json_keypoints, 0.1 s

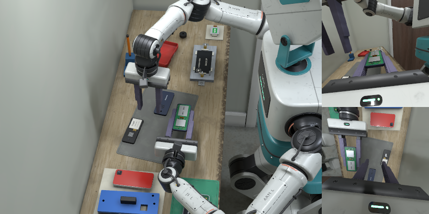R 497 -14 165, 1 0 -100, 97 -24 1, 50. L 390 -21 113, -18 -98 0, -98 18 0, 47. Base. Camera 414 1107 1428, 3 -66 -75, -100 0 -4
{"right": {"points": [495.5, -13.3, 284.6, 463.3, -5.3, 164.2, 531.0, -22.4, 165.1]}, "left": {"points": [410.7, 96.7, 112.6, 356.4, -15.5, 112.5, 422.8, -27.4, 112.6]}, "base": [0.0, 0.0, 0.000]}

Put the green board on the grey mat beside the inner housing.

{"right": {"points": [447.8, 7.1, 282.8, 414.1, 14.3, 162.7, 482.4, -0.4, 163.0]}, "left": {"points": [410.5, 96.8, 113.0, 361.4, -16.3, 112.8, 417.8, -26.3, 112.9]}, "base": [-0.2, 0.0, 0.000]}
